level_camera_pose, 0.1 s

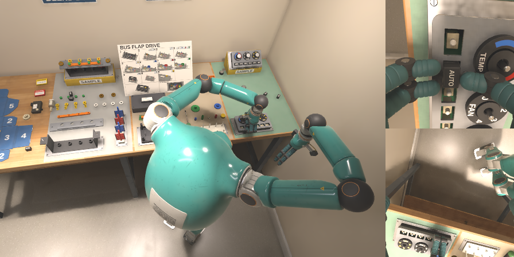R 513 972 534, 0 100 0, -84 0 -55, 126, tips 0 -75 146, 12 74 147, -12 74 147. L 408 1176 808, -1 100 5, -20 -5 98, 18, tips 0 19 128, 12 -17 130, -12 -17 130. Base. Camera 1217, 7 83 55, 100 -8 0
R628743384500600500416500445126t500500500i500500500m500500500 L602794452499600505480495598018t500500500i500500500m500500500 B500500500

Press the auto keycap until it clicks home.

L602792451500600504480496598019t500500501
